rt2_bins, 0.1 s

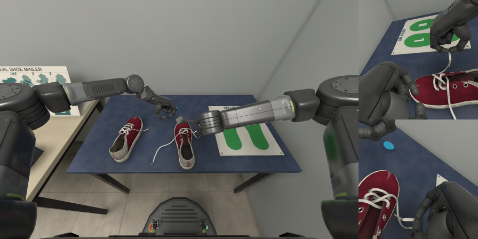R 451 -97 112, 1 2 -100, 99 -12 1, 0, tips 18 39 107, 19 51 108, 6 44 67, -10 41 60, -21 40 54. L 499 56 154, -28 -15 -95, -47 88 0, 6, tips 17 -32 107, 18 -62 108, 6 -44 74, -10 -40 66, -21 -39 59. Base. Head 0 46. Camera 100 0 602, 66 0 -76, 0 -100 0

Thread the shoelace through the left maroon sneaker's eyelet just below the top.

0 128 128 128 128 128 128 255 128 128 128 128 128 128 128 128 128 128 128 128 128 128 128 128 128 128 128 128 128 241 128 128 128 128 128 128 128 128 128 128 128 128 128 128 128 128 128 128 128 128
